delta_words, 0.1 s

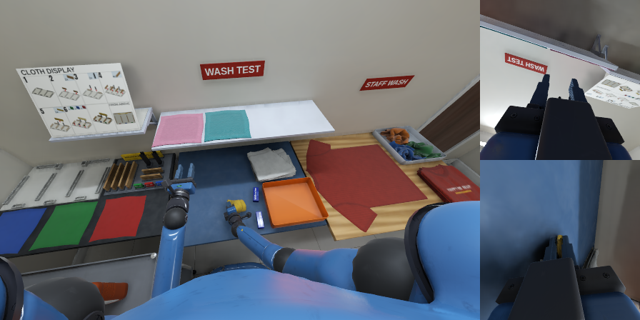R -71 954 393, -29 54 79, -20 -84 51, 12. L -234 571 404, -5 5 100, -99 11 -5, 41. Base. Head -6 52. Camera 1761, 0 79 62, 100 0 0

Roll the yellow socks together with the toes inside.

R up 3 away 2 tipaway 0 open 11 B500500500 E500500
